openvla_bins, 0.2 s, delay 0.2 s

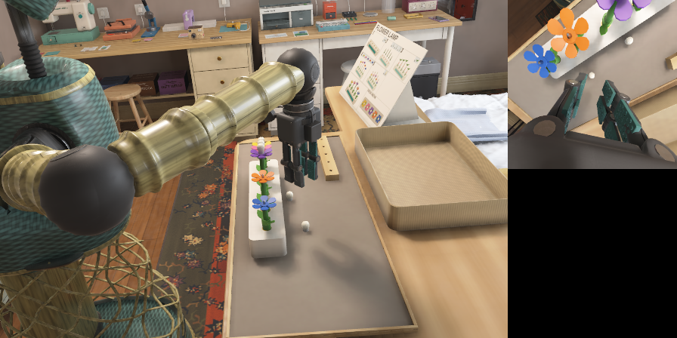R 104 8 1011, 9 87 49, 75 -38 55, 30. Base. Camera 673, -9 -87 -49

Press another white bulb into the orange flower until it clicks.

130 148 138 130 152 143 75 128 128 128
